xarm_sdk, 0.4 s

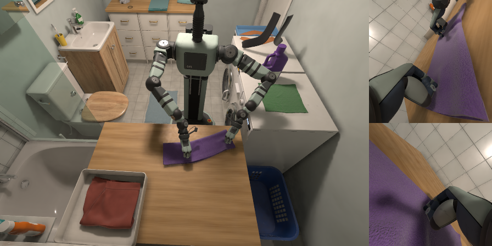R 653 25 834, 28 8 -96, 91 29 29, 0, tips 18 37 67, 14 40 105, 5 37 63, -8 34 56. L 522 256 835, 25 -11 -96, -86 43 -27, 0, tips 18 -37 68, 15 -40 104, 5 -36 63, -9 -33 56. Base. Camera 1110 62 1821, -58 -8 -81, -13 99 0
right.set_servo_cartesian([653.2, 25.3, 834.3, 163.1, 0.4, 107.7])
right.set_gripper_position(0)
right.move_thumb(17.9, 37.4, 67.4)
right.move_index(14.4, 40.1, 104.6)
right.move_middle(5.2, 37.0, 62.8)
right.move_ring(-8.1, 34.0, 55.9)
left.set_servo_cartesian([522.5, 256.0, 835.3, -164.1, 0.5, -116.3])
left.set_gripper_position(0)
left.move_thumb(18.1, -37.0, 67.6)
left.move_index(14.6, -39.7, 104.0)
left.move_middle(4.8, -36.4, 62.7)
left.move_ring(-8.7, -33.4, 56.1)
base.move(0.0, 0.0, 0.0)

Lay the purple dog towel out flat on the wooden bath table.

right.set_servo_cartesian([659.0, 29.3, 828.5, 163.7, 0.3, 108.3])
right.set_gripper_position(5)
right.move_thumb(18.3, 37.4, 67.4)
right.move_index(13.0, 46.5, 106.4)
right.move_middle(5.2, 37.0, 62.7)
right.move_ring(-8.1, 34.1, 55.9)
left.set_servo_cartesian([508.1, 246.4, 832.8, -164.0, 0.4, -116.1])
left.set_gripper_position(2)
left.move_thumb(18.1, -37.1, 67.6)
left.move_index(14.6, -37.7, 103.0)
left.move_ring(-8.7, -33.7, 56.5)
base.move(0.1, 0.0, 0.0)
